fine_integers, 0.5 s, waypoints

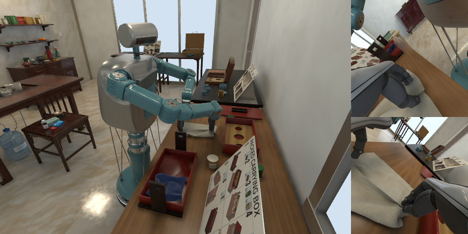R 539 20 43, 0 0 -100, 2 100 0, 0, tips 14 38 125, 24 46 124, 5 50 126. L 341 13 30, 0 1 -100, 1 100 1, 41, tips 15 -19 124, 21 -74 126, 4 -75 125. Base. Camera 592 -1000 664, -24 85 -47, 96 26 -3
53936,1985,4350,-371,-31380,-47,0,1392,3818,12452,2421,4610,12432,518,5002,12586,34054,1308,3017,234,31404,88,4068,1477,-1886,12432,2105,-7449,12569,378,-7460,12512,0,0,0

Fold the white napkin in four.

53926,2011,4335,-368,-31379,-48,0,1691,5850,11622,1919,3490,11936,509,4241,12195,34073,1292,1119,246,31385,68,4081,1467,-1904,12431,2101,-7441,12571,382,-7468,12508,-2,-3,-1
